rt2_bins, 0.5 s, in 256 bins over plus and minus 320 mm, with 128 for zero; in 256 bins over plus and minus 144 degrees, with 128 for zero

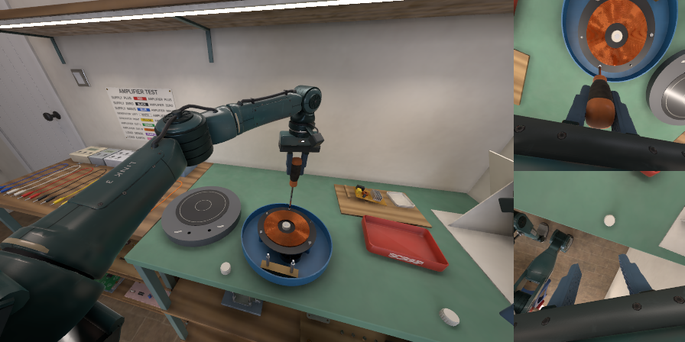R 367 -310 175, 0 -1 -100, 64 -77 0, 56. L 588 84 212, 0 1 -100, -34 94 1, 29. Base. Camera 113 32 486, 80 30 -51, 35 -94 0

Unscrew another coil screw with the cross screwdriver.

0 128 128 128 128 128 128 125 127 129 128 128 127 183 255 128 128 128
